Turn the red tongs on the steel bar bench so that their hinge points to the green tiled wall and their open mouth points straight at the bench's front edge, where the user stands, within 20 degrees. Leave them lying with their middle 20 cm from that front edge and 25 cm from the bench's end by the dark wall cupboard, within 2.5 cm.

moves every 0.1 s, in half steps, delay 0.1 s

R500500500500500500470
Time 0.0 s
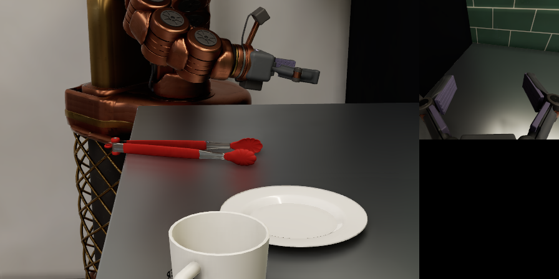C518 R548571583593521530532498405096e472527610

R492502497499502503500
R480504489498504505500
R457506475498508512500
R434510460496512517500
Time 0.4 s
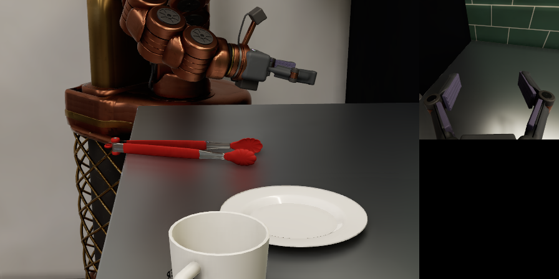C518 R544572580593525528529498404076e469526611

R415512453496516521500
R409512449494518522500
R407512448496518521500
R407512448498518520500
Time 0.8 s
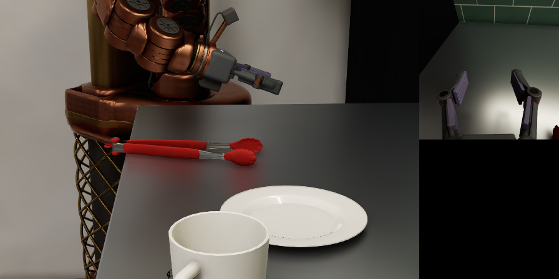C518 R525575570591539515517499402066e460523612

R406512446498518520500
R406512446497520519500
R407514448501520517500
R406512446501522517500
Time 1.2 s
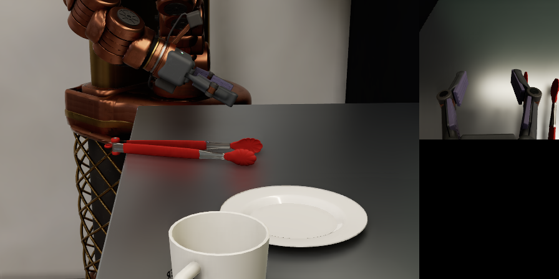C518 R505577559586551503504499400066e452524611

R407514448501522517500
R407514448502524514500
R415516453502522510500
R429514460501520508500
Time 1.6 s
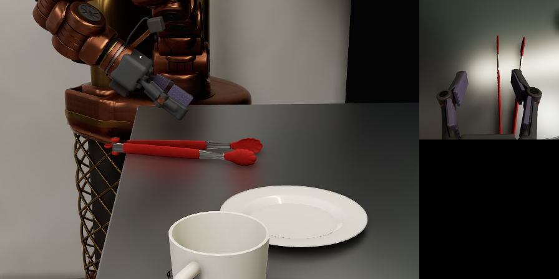C518 R485580548580560490488500401066e445528610

R449510471500518504500
R468508481501512502500
R485506489500506500500
hold
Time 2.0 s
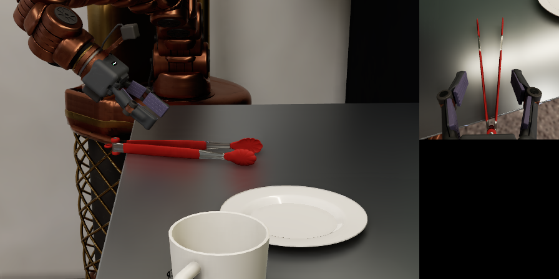C518 R477582543577561483479500402066e442531609

hold
hold
hold
R504512500
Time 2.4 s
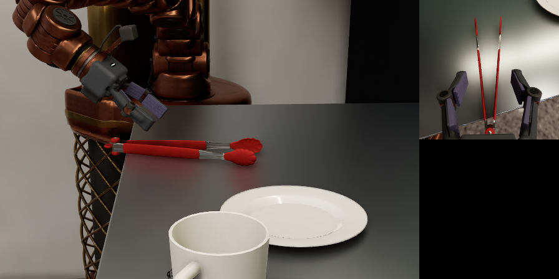C518 R477582543577561483479500402066e442530609

R511526500
R519542499501502502500
R524552496
R522546495
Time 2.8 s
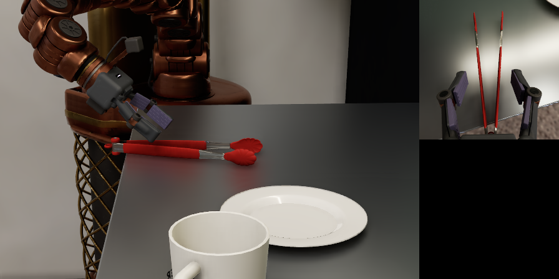C518 R481590543577562483478500402066e444533608

R514532498
R508514499
R504506498
hold
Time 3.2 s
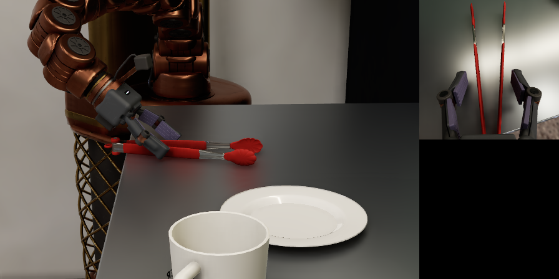C518 R483594542577562483478500402066e445535607

R500500500500500500460
R500500500500500500460
R500500500500500500460
R500500500500500500460
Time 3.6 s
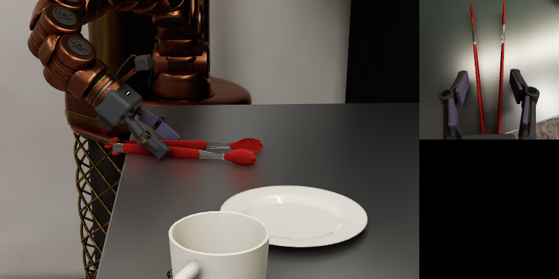C518 R483594542577562483478500402055e445535607

R500500500500500500460
R500500500500500500460
R500500500500500500490
R500500500500500500490
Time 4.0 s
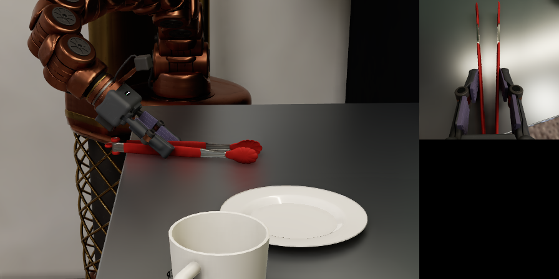C518 R483594542577562483478500402026e445535607

R500500500500500500490
R500500500500500500490
R500500500500500500490
R500500500500500500490
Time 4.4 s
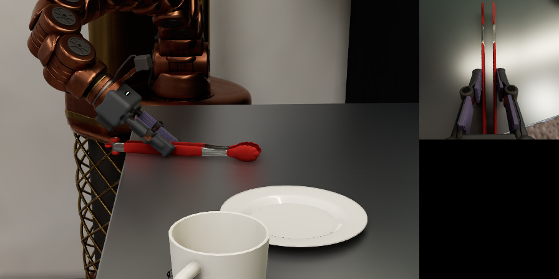C518 R483594542577562483478500402021e445535607

R500500500500500500490
R502500499500500500492
R502500499500500500493
R500500500500500500494
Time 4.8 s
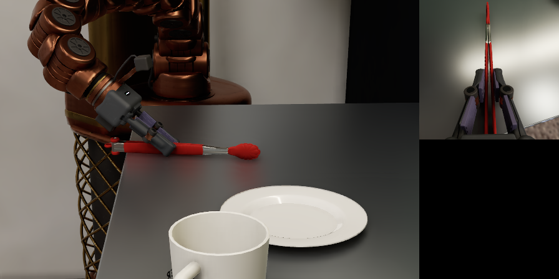C518 R483594542577562483478500402012e445535607

R500500500500500500494
hold
R500498500
R500490500
R500478500
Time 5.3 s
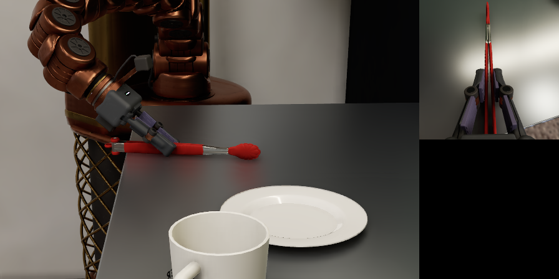C518 R483594542577562483478501402012e445535607

R500464500e494474507
R500454500e495470509
R498458501e499478507
R500470500
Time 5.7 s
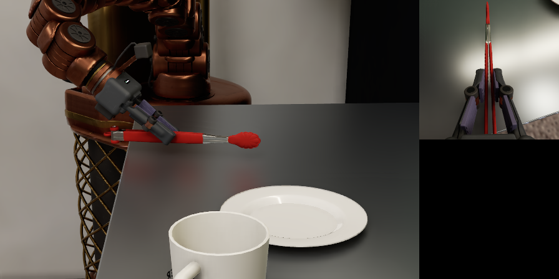C518 R483587542577562483478500402011e445530608

R500486500
hold
R501498502
hold
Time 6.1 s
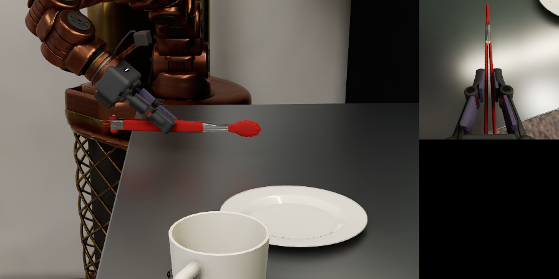C518 R483584542577562483478500402011e445529609

hold
R504500500499506498500
R508500503499514498500
R515498509498524501500
R521498515501530502500
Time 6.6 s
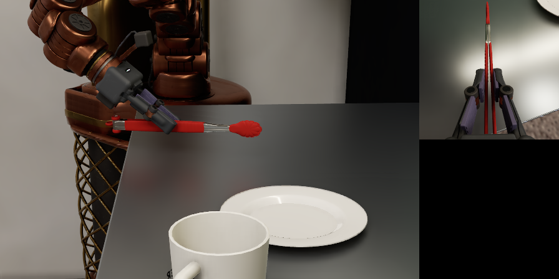C518 R484584542576561477471500404011e445524613

R526496515500536500500
R526500515500538500500
R526498515500538500500
R526498515501538502500
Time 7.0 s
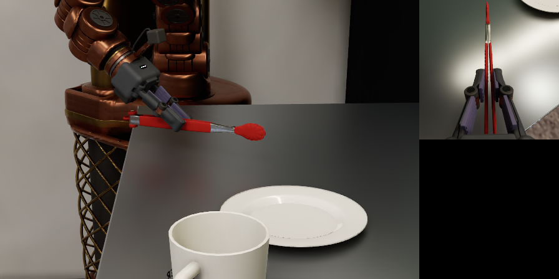C518 R489584545567561458447500415011e448515625

R523498514501540502500
R525498513500540500500
R523500514500538500500
R522496512500538500500
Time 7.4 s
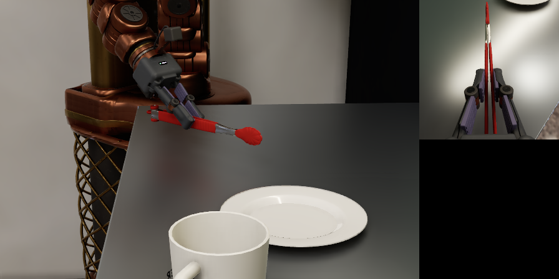C518 R494584548552561440425500434011e453510635

R523500514502540499500
R523498514500540500500
R522498512501538502500
R522500512501538502500
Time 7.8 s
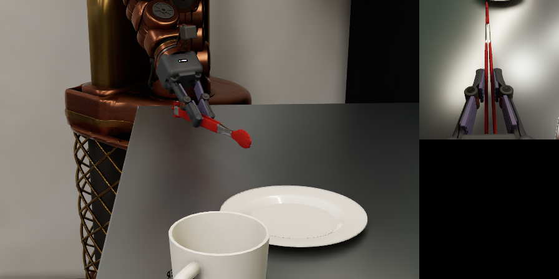C518 R499584551533561428409500458011e460508641

R522498512500540500500e557492511
R522498510500540500500e563492506
R522500510500540500500e567494500
R522502512500540500500e566500496
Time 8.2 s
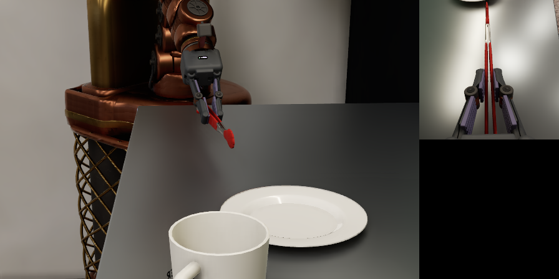C518 R503584554512562422401500485012e472507642

R521500513500540500500
R520500511500540500500
R519498509500540500500
R521500509500540500500
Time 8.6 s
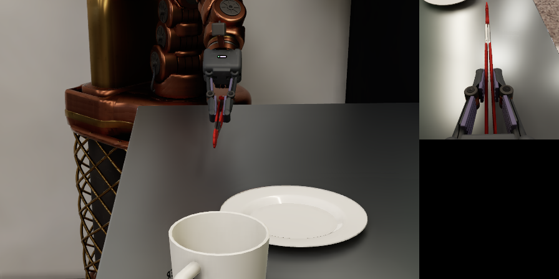C518 R507584557489562422401501514012e485508641

R521500509498540501500
R519498509499540503500
R517500510499540503500
R519500509498540501500
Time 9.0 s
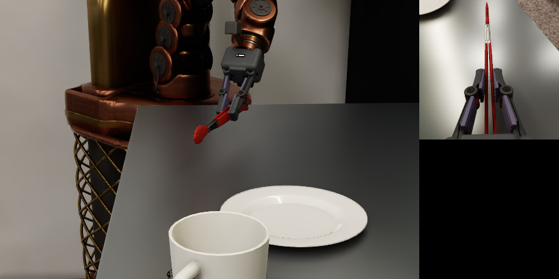C518 R511584560467562429409500542012e499510639

R518498508498540501500
R519498509500540500500
R516500508498540501500
R516500506498540501500
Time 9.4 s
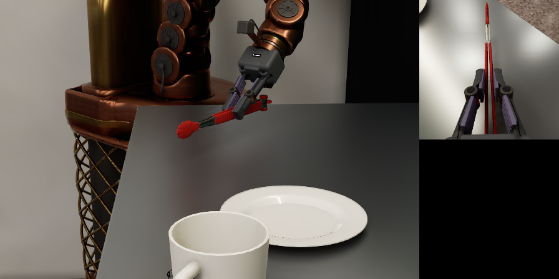C518 R514584562448563442425500566012e515514636

R516502506498540501500
R516506506498540501500
R513510505496540502500
R511512506496538502500e590542486
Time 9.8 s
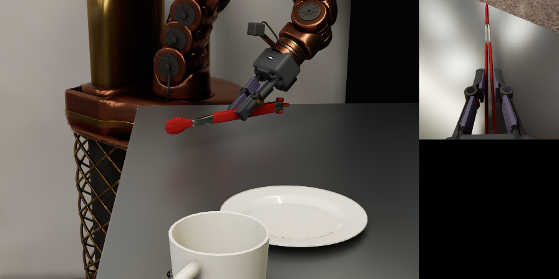C518 R516585564433563460448499585012e533520635

R510516504498538501500e585542475
R512520502498538501500e576546468
R510524502498538501500e566554462
R506526504498536501500e552558459
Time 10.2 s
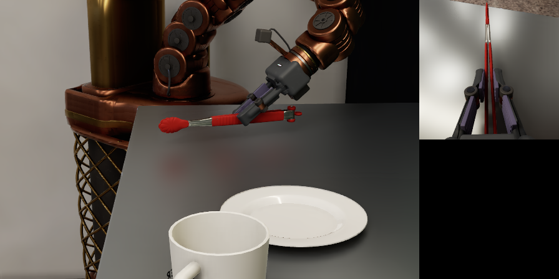C518 R518589566424562480474500597012e549530629

R505526502500528500500e534554468
R503522501500518500500e522544480
R500514500e511524489
R498508501
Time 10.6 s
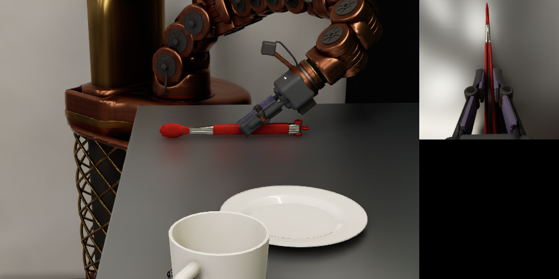C518 R519594566422562494492500600012e554538624

hold
hold
R500500500500500500500
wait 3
R500500500500500500540
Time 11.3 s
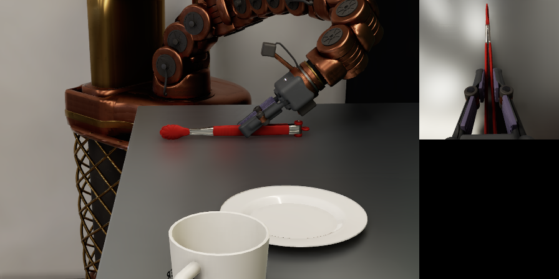C518 R519594566422562494492500600011e554538624

R500500500500500500540
R500500500500500500539
hold
hold
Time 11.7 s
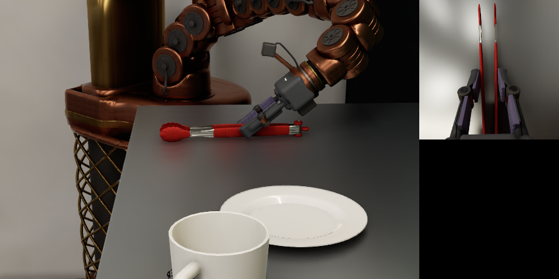C518 R519594566422562494492500600034e554538624

hold
hold
hold
R500500500500500500540
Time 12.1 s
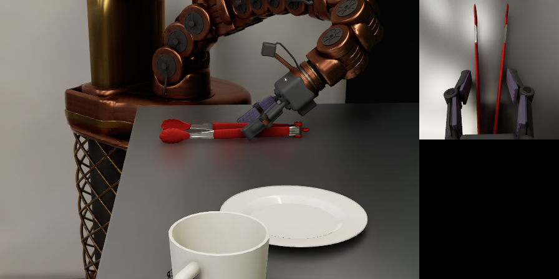C518 R519594566422562493492500600053e554538624

R500494500500498500540
R500484500501496502540
R504460500500494500535
R511436500500490500500
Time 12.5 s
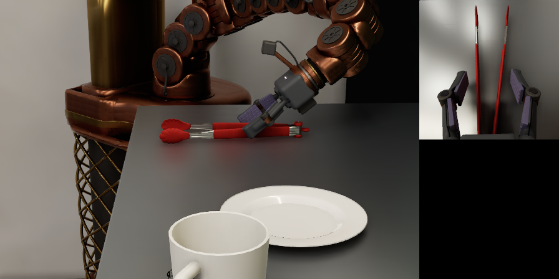C518 R519591566422562492490500600073e553535625

R513424501501488497500
R513426499501488497500
R508444499500492500500
R506462500500494500500
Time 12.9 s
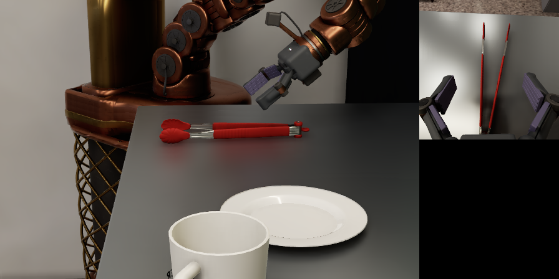C518 R522576566424563486482500598096e552524629

R504482498
hold
hold
hold
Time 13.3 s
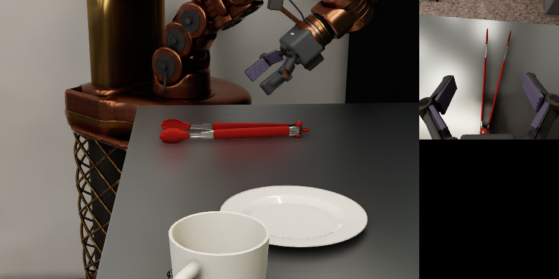C518 R523573566424563485480500598096e552523630

hold
hold
hold
hold
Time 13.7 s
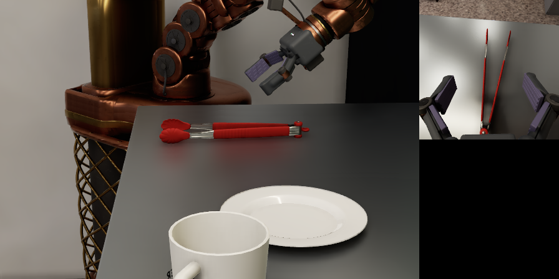C518 R523573566424563485480500598096e552523630

hold
hold
hold
hold
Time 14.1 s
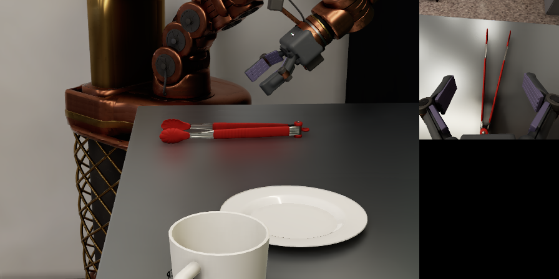C518 R523573566424563485480500598096e552523630

done
